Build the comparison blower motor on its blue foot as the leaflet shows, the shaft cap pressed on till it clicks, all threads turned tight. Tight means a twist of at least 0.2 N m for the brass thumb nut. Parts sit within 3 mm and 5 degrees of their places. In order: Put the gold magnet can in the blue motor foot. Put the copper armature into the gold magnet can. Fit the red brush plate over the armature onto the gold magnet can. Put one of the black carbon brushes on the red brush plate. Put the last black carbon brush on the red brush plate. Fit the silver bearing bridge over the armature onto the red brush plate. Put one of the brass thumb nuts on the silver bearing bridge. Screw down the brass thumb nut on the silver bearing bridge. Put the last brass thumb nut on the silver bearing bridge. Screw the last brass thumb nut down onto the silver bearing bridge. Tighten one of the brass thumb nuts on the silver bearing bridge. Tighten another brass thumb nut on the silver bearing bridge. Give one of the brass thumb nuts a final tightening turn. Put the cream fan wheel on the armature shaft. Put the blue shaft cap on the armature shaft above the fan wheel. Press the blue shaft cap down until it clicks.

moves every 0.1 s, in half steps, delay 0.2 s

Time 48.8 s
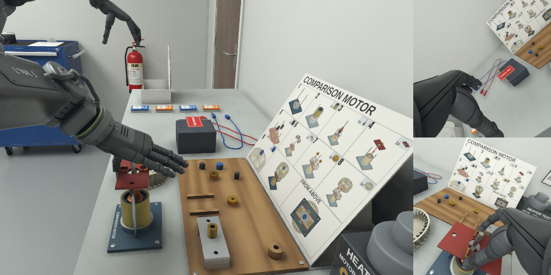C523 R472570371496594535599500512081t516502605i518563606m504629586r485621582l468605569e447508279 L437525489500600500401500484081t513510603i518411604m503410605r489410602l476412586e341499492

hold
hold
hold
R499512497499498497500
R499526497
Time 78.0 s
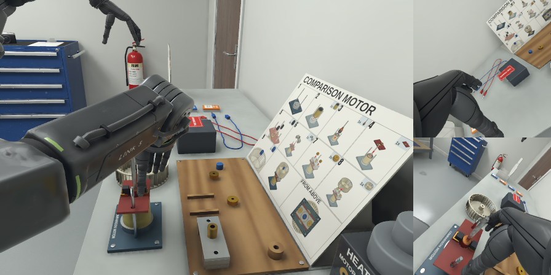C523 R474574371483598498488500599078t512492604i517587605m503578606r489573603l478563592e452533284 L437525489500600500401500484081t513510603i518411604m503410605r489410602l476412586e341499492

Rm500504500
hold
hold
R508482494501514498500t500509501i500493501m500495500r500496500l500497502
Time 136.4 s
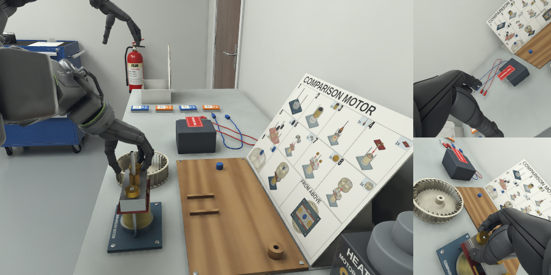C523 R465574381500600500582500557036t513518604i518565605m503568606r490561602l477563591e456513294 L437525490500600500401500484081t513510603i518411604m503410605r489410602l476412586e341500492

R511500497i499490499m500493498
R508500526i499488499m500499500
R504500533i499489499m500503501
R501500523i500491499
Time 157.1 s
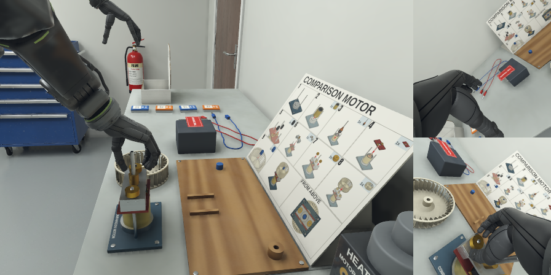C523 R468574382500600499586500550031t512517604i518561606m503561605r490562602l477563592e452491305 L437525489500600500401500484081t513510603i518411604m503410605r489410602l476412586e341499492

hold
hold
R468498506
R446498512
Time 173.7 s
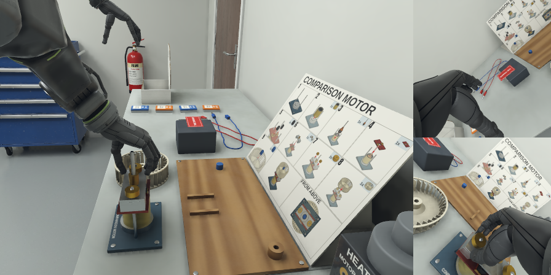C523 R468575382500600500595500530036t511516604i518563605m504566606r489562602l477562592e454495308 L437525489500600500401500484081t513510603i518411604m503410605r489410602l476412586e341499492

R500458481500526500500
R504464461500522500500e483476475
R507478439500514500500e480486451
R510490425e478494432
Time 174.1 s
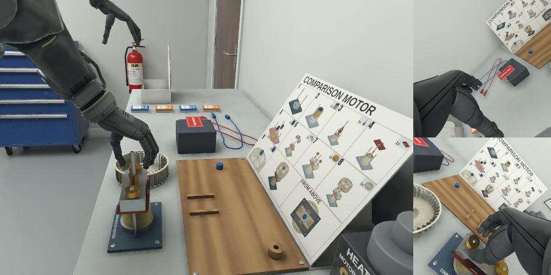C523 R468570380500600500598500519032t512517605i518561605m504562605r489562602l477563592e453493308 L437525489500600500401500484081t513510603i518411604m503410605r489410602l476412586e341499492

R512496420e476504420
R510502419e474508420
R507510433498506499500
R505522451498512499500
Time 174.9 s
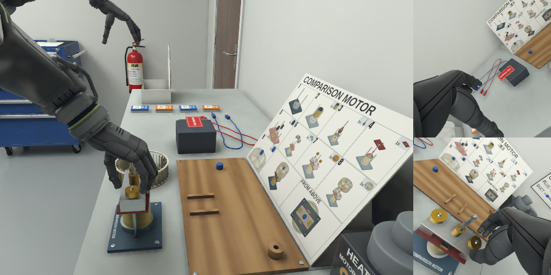C523 R471572361500600500600500509032t512517605i518561605m504561605r489562602l477563592e448494291 L437525489500600500401500484081t513510603i518411604m503410605r489410602l476412586e341500492

hold
hold
hold
hold
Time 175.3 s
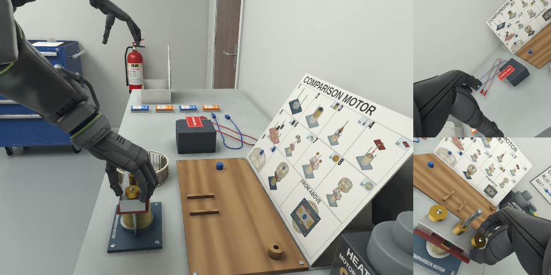C523 R471575361500600500600500505032t512517605i518561605m504561605r489562602l477563592e450496292 L437525489500600500401500484081t513510603i518411604m503410605r489410602l476412586e341500492

Rt501505500i500495500m500495500r500494500l500495500
hold
Rt500505500i500495500m500495500r500494500l500495500
Rt500505500i500495500m500495500r500494500l500495500
Rt500502500i500499500m500495500r500494500l500495500
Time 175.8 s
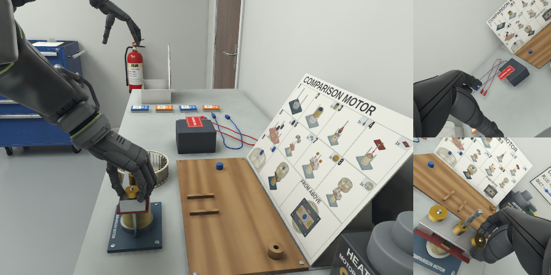C523 R471575361500600500600500505024t513521605i518557605m504557605r489557602l477559592e450496292 L437525489500600500401500484081t513510603i518411604m503410605r489410602l476412586e341500492

Rt500501500i500498500m500499500l500494500
Rt502517495i499490497m500496498
Rt504532486i499482493m500492496
Rt506541477i499476490m500488494
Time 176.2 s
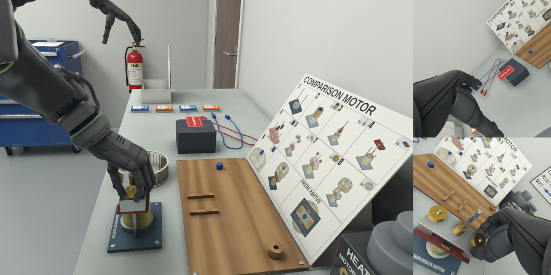C523 R472575361500600500600500505022t512522605i518557606m504555606r489551602l477553592e450496292 L437525489500600500401500484081t513510603i518411604m503410605r489410602l476412586e341500492

Rt506539478
Ri499475489m501487494r500498500l500499500
Rm501487495
R501498498500510500500
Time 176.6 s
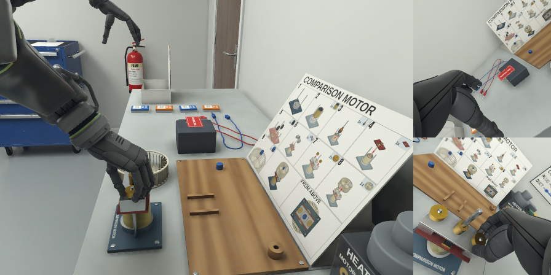C523 R471575361500600500600500505017t512525604i517556605m503554605r489550602l477551592e450496292 L436525489500600500401500484081t513510603i518411604m503410605r489410602l476412586e341500492

R500498500500524500500e506490525
R499498502500538500500e507472551
R499498502500546500500e500454570
R500498500500550500500e495444580
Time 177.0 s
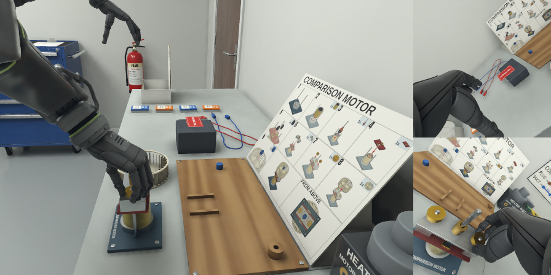C523 R471575361500600500600500497016t511526604i521555605m503553605r489548602l477550592e450496293 L437525489500600500401500484081t513510603i518411604m503410605r489410602l476412586e341500492

R500498500500550500500t510537478i496475489e489442585
R501498498500550500500e485446584
R501498498498552499500t514537479m501487494e485456577
R499498496498544499500e488470561
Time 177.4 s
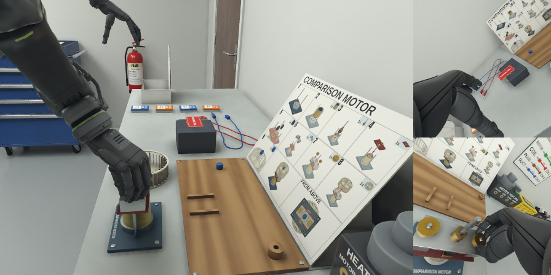C523 R471575361500600500596500470015t506527603i519555605m503554605r489548602l477550592e450488305 L437525489500600500401500484081t513510603i518411604m503410605r489410602l476412586e341499492

Rt516538478
hold
hold
hold
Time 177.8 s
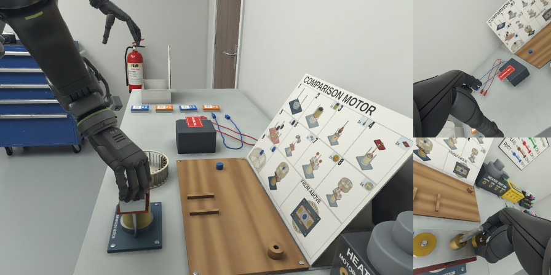C523 R471575361500600500587500450016t506526603i517555605m503554605r489548602l477550592e448482316 L437525489500600500401500484081t513510603i518411604m503410605r489410602l476412586e341499492

hold
Rt515539477m501488495
hold
Rt514538478i500476490m501489495
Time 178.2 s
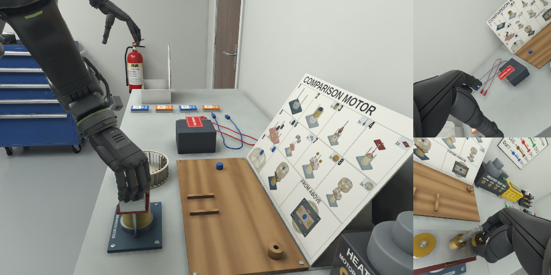C523 R471575361500600499587500450016t508525604i516555605m503553605r489548602l477550592e448482316 L437525489500600500401500484081t513510603i518411604m503410605r489410602l476412586e341499492

R499498497502488501500t513531485i500480493m501491497
R501498498502472501500t510524491i499484495m501494498
R502498501502458501500t508515495i496488496m500498499
R502500501501452498500t505510497i498491497m500499499e492494468
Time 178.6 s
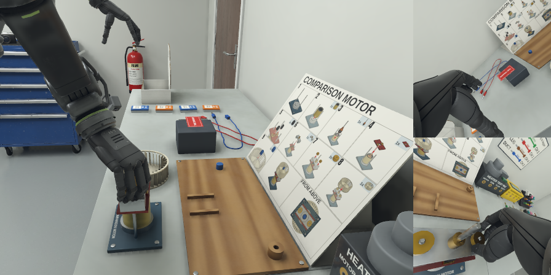C523 R471575361500600499587500451016t513525604i521555606m503552605r489548602l477550592e448482316 L436525489500600500401500484081t513510603i518411604m503410605r489410602l476412586e341499492

R502500501501450498500t502508498i499492498
R499498502500448500500t500507498i500494498m500501500e501516446
R499498502500448500500t498506499i501495499e508538425
R497500501500450500500t498505499e513554416
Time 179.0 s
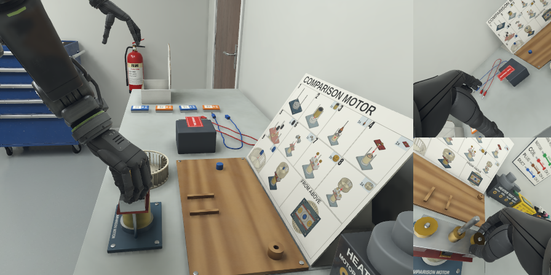C523 R471575361500600500596500473019t516523605i517556605m503552605r489548602l477550592e447481310 L437525489500600500401500484081t513510603i518411604m503410605r489410602l476412586e341500492

R499500497501462498500t497504499i500495499
Rt498503499i500496499m501499500
Rt497503499
Ri500497499
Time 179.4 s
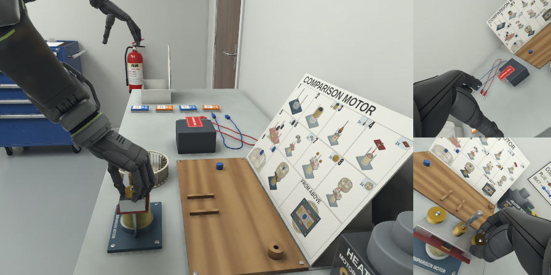C523 R472575361500600500600500502020t515522605i517556605m503554605r489548602l477550592e448488299 L437525489500600500401500484081t513510603i518411604m503410605r489410602l476412586e341500492

hold
Rt497503500
Rt497510498i500494499m500497499
Rt499524492i500486496m500494498
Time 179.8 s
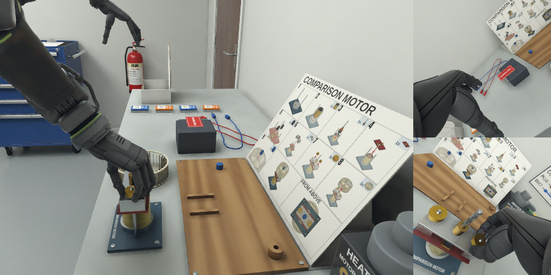C523 R472575361500600500600500504020t515522605i518556605m503554605r489548602l477550592e448488297 L437525489500600500401500484081t513510603i518411604m503410605r489410602l476412586e341499492

R499498497500506500500t501537482i499479492m500489496
R499498497500520500500t502539479i499477491m501488495
R499498497500534500500i499477490
R501498498500544500500t503538478i498476490m501487495
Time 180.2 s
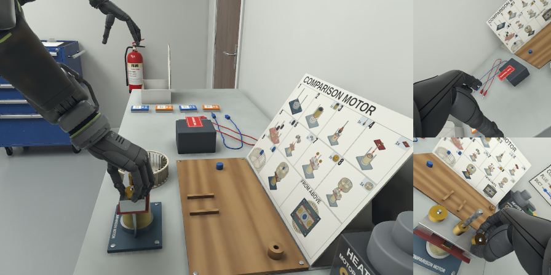C523 R471575361500600500600500503017t514525604i518555605m503554605r489548602l477550592e448488297 L436525489500600500401500484081t513510603i518411604m503410605r489410602l476412586e341499492

R501500498500550500500i493479491m501486494e508488553
R502500494500552500500m501485493e500476559
R499500491500552500500e492464569
R500498494500550500500t509538478i493483491m501484492e490466568
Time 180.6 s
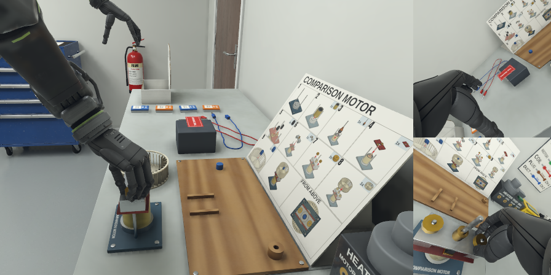C523 R471575362500600500598500479015t509526604i522551605m503555606r489548602l477550592e450488303 L437525490500600500401500484081t513510603i518411604m503410605r489410602l476412586e341499492

R500498494500546500500e488470561
Rt512537478m500482492
R500498494500516500500
Rt515537478i491485492
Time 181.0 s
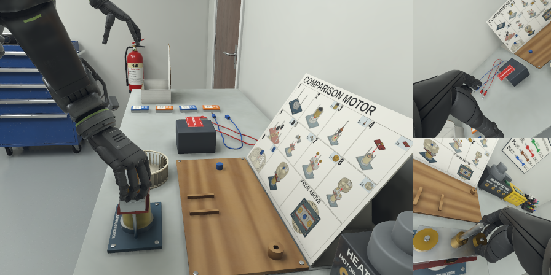C523 R471575362500600500589500453012t506527603i525547603m505557605r489548602l477550592e449483314 L437525490500600500401500484081t513510603i518411604m503410605r489410602l476412586e341499492

hold
Rt516537478i491483491
Rt517537478
hold
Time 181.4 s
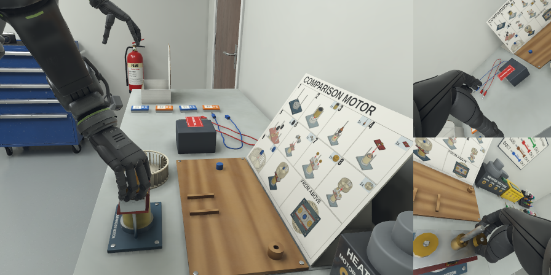C523 R471575362500600500587500450012t506527603i525547603m505557605r489548602l477550592e448482316 L437525489500600500401500484081t513510603i518411604m503410605r489410602l476412586e341499492

Rt517538477
hold
hold
R499498491500486500500
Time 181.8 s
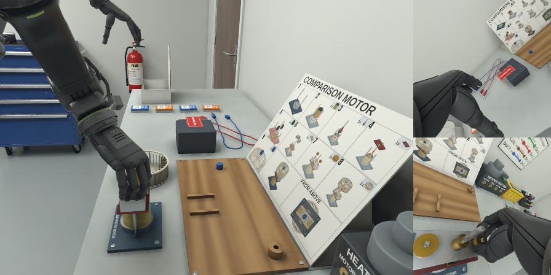C523 R471575362500600500587500450015t510526604i522550605m504557605r489548602l477550592e448482316 L437525489500600500401500484081t513510603i518411604m503410605r489410602l476412586e341499492

R499498491500470500500t515533482i494482491m500486494
R499498491500458500500t515526488i494487494m500488496
R501498492500454500500t510517494i493492497m501491497e492494466
R501498496500452500500t503512496i492495498m501494498e495502458
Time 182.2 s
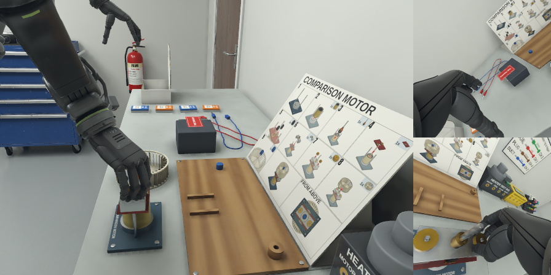C523 R471575362500600500591500459014t514526604i525549604m503555605r489548602l477550592e448482314 L437525489500600500401500484081t513510603i518411604m503410605r489410602l476412586e341499492

R496500492499450502500t489501500i497497499m501496499e501520439
R492498491500450500500t488497501i499499499m500498499e508540423
R492498491500452500500t489496502m500498500e510552417
R493500489500466500500t489495502i500499500m500498500e507542439
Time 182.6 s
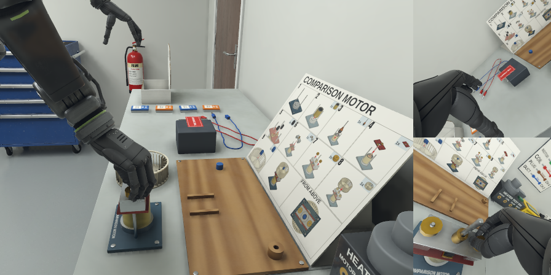C523 R472575362500600500599500486007t524533602i518551605m503554605r489548602l477550592e447482308 L437525490500600499401500484081t513510603i518411604m503410605r489410602l476412586e341500492

Rt489494502i500499500m500498500
Rm500499499
Rt490496501i500499500
hold
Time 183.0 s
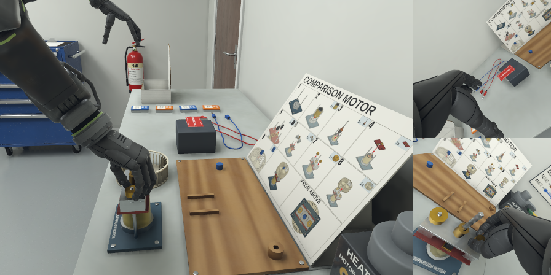C523 R472575362500600500600500504014t522528604i518554605m503555606r489548602l477550592e448489297 L437525489500600500401500484081t513510603i518411604m503410605r489410602l476412586e341499492

Rm500498500
Rt501513496i499493498m500497499
Rt504528488i499486495m500494498
R497500495500508500500t505539477i499478491m501490496
R499500496500522500500t505540476i498477490m501489496
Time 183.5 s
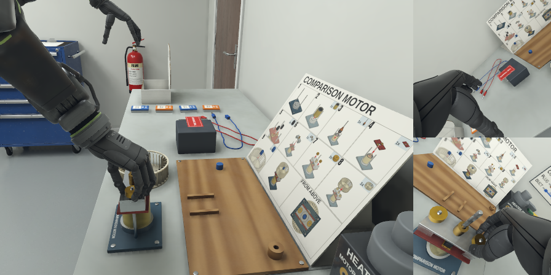C523 R471575361500600500600500504019t517524605i518555606m503555606r489548602l477550592e448489297 L437525489500600500401500484081t513510603i518411604m503410605r489410602l476412586e341499492

R501500496500538500500i497477490m501487495l500499500
R501500496500548500500i492479490m501486494e510492545
R499500491500550500500t494521487i493484493m501484494r500497500l500497500e502478558
R490498491500550500500t493510494i499479491m501486495l500497500e498472565
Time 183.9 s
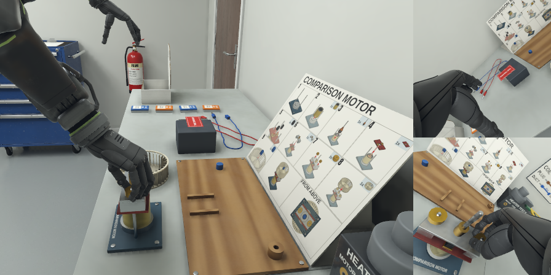C523 R471575362500600500600500495000t525542598i524547604m503555606r489548602l477550592e449489299 L436525489500600500401500484081t513510603i518411604m503410605r489410602l476412586e341499492

R488496492500552500500t493508496e492464571
R487498496500552500500t494510494i499479490m500488495r500497500l500497500e492468571
R488498498500540500500i500477489m500488494e491474558
R488498498500524500500t495510493m501488494r500498500
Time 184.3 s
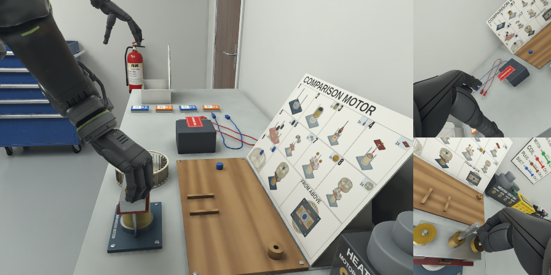C523 R473575361500600500594500467000t524553593i516549605m504549605r489546602l476547592e449485308 L437525489499600500401499484081t513510603i518411604m503410605r489410602l476412586e341499492

Rm501487494l501499500
Rt493506497i499480492m501489496r500499500
R485500499499502502500t492499502i499486494m500491497
Rt491492505i499490496m501494498
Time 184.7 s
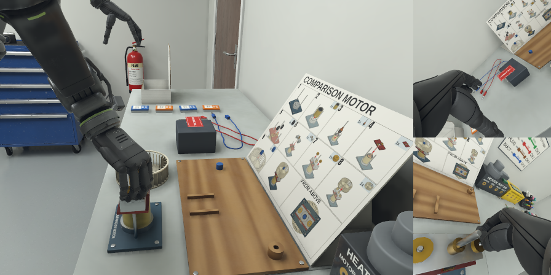C523 R473575361501600500587500451000t525553593i517549605m504549605r489543602l477545592e448482315 L437525489500600500401499484081t513510603i518411604m503410605r489410602l476412586e341499492

Rt490485507i500495497m500496498
Rt490480509i500498499m500497499
R497498497500500500500
R497498497
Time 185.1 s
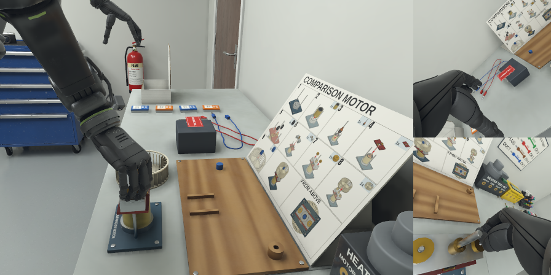C523 R473575361500600500587500451000t524550595i516550605m503551606r489543602l477545592e448482315 L437525489500600500401499484081t513510603i518411604m503410605r489410602l476412586e341499492

hold
hold
hold
R492492498t492497502i500490497m501493497
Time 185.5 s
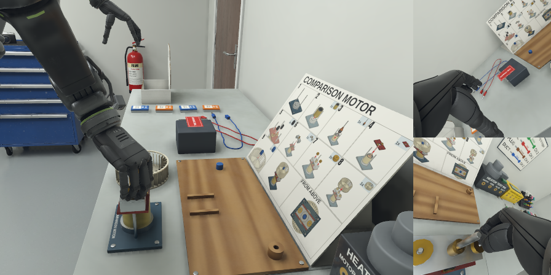C523 R473575361501600500587499450000t523547597i516550605m503550606r489543602l477545592e448482315 L437525489500600500401500484081t513510603i518411604m503410605r489410602l476412586e341499492

R492484498t494505497i500484494m501491496
R492474499t492500500i501488496m501493496
R492470499t492495502i502491497m500495497
Rt492491504i502494498m500496498
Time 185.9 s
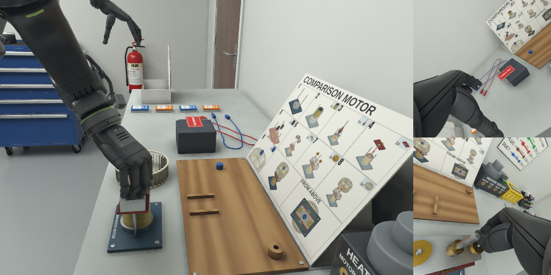C523 R473574361500600500587500450000t522547597i515549605m503548606r489543602l477545592e448482315 L437525489500600500401499484081t513510603i518411604m503410605r489410602l476412586e341499492

R496488501t491491504i501497499m500498499
Rt491493504m500501501
Rt492490505i501500501m500501502l500499500
Rt494494504i501497500m500498501
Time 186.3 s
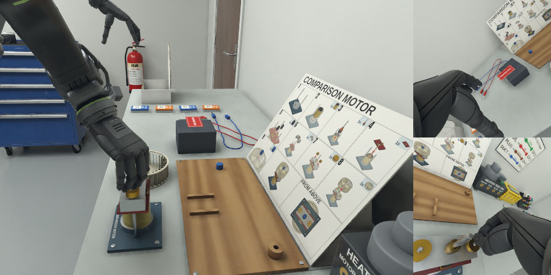C523 R472570361500600500587499451000t520541600i517547605m504545604r489543602l477545592e446480314 L436525489500600500401500484081t513510603i518411604m503410605r489410602l476412586e341499492

Rt497499502i501496501m500496501
Rt499492501i500507500m500508500r501508500l500512500
Rt500486500i500514500m500514500r500517500l499514500
Rt500485500i500515499l500516500
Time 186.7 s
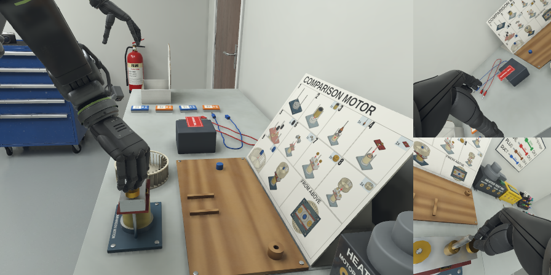C523 R472570361500600500587500451000t513534605i518545606m504543605r489543602l477544592e446480314 L437525489500600500401500484081t513510603i518411604m503410605r489410602l476412586e341499492

Rm500511500r500509500l500510500
Rt500495500r500506500l500506500
Rl500503500
hold
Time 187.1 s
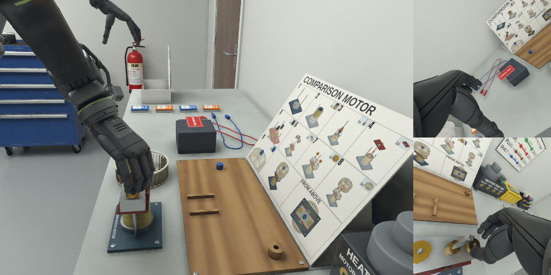C523 R472570361500600500587500451028t512519605i518560605m503559605r489559602l477561592e446480314 L437525489500600500401500484081t513510603i518411604m503410605r489410602l476412586e341499492

hold
R495500496500492500500
R489502496500476500500
R485502495502462501500
R489502496502454501500
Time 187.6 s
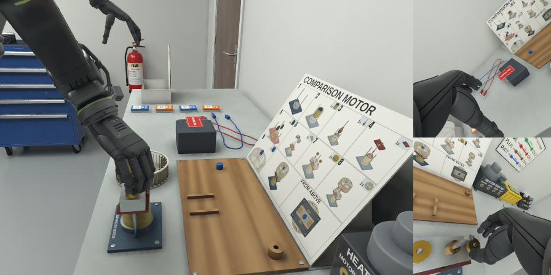C523 R472570361500600500587500451031t513518605i518561605m503561605r489562603l477563592e446480313 L437525489500600500401500484081t513510603i518411604m503410605r489410602l476412586e341499492

R492500498500452500500e491498463
R496500499500452500500e492502460
R498498499500450500500e500520443
R498500499500450500500e509542427
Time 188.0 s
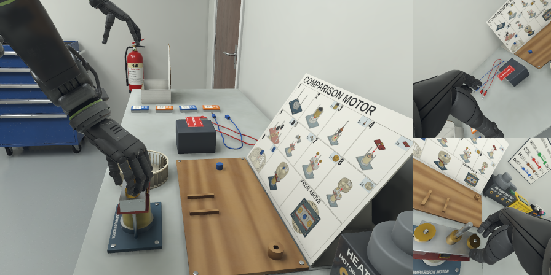C523 R471571361500600500596500473031t513518605i518561605m503561605r489562603l477563592e445480308 L437525489500600500401500484081t513510603i518411604m503410605r489410602l476412586e341499492

R499500497500460500500e510546432
R499500496502476501500
hold
hold
